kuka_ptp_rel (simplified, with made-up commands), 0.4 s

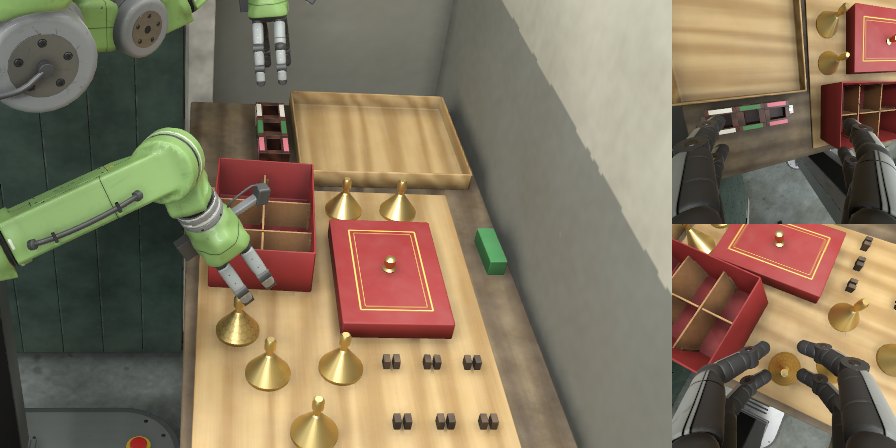R joints -24 -67 54 118 152 92 -118, 325 -88 890, 44 19 -88, 41 -91 0, 29, tips 19 -23 146, 18 23 147, -18 22 147, -18 -23 146. L joints 46 -30 92 51 125 165 152, 377 396 959, 14 -28 -95, -12 -96 27, 126, tips 18 74 147, 18 -74 147, -18 -74 147, -18 74 147. Torso joints 714. Base. Camera 262 -1077 1762, 14 78 -61, 99 -9 11

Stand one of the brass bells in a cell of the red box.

R: PTP_REL {A1 -0.01, A2 1.84, A3 -3.23, A4 -2.29, A5 1.87, A6 -4.75, A7 1.90}
R: GRIP(24.8)
R: SET_thumb({thumb_x 0.0, thumb_y -0.6, thumb_z 1.0})
R: SET_index({index_x 0.0, index_y 2.2, index_z 1.1})
R: SET_middle({middle_x 0.0, middle_y 2.3, middle_z 1.1})
R: SET_ring({ring_x 0.0, ring_y -1.2, ring_z 1.2})
